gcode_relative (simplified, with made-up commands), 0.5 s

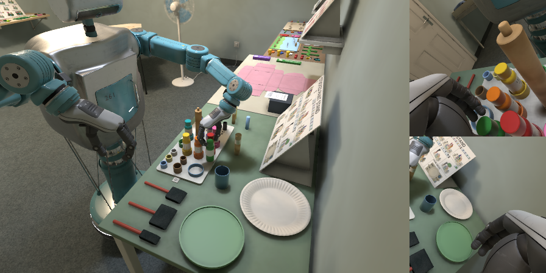R 485 -333 1074, 0 0 -100, 92 38 0, 41, tips 15 19 124, 21 75 126, 4 75 125. L 553 32 876, 0 0 -100, 61 79 0, 32, tips 15 -23 124, 21 -69 126, 4 -71 125. Base. Camera 854 -592 1419, -37 71 -61, 89 45 -1

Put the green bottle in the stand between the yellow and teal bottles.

T1 G91 G1 X0.0 Y0.0 Z0.0 A0.0 B0.0 C0.0 S40.9
T2 G91 G1 X0.0 Y-0.2 Z-10.1 A0.0 B0.0 C0.0 S22.5
T2 M100 (thumb) 0.1 0.0 0.1
T2 M100 (index) 0.0 3.3 -0.8
T2 M100 (middle) 0.0 8.0 0.0
